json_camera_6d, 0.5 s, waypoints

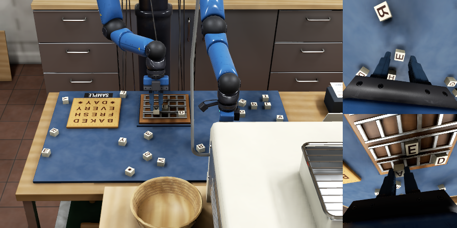R -59 -27 1970, 0 95 31, 100 0 1, 23. L 196 77 1860, 0 81 59, 9 -58 81, 44. Base. Camera 1203, 1 -81 -58
{"right": {"position": [-0.059, -0.027, 1.970], "rotation": [-0.015, -0.311, 0.950, 1.000, -0.002, 0.015], "gripper": 0.023}, "left": {"position": [0.196, 0.077, 1.860], "rotation": [-0.996, -0.059, 0.074, 0.094, -0.583, 0.807], "gripper": 0.044}, "base": [0.000, 0.000, 0.000]}

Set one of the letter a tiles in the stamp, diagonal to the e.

{"right": {"position": [-0.059, -0.010, 1.982], "rotation": [-0.014, -0.306, 0.952, 1.000, -0.005, 0.014], "gripper": 0.033}, "left": {"position": [0.196, 0.094, 1.871], "rotation": [-0.995, -0.059, 0.074, 0.095, -0.582, 0.807], "gripper": 0.004}, "base": [0.000, 0.000, 0.000]}
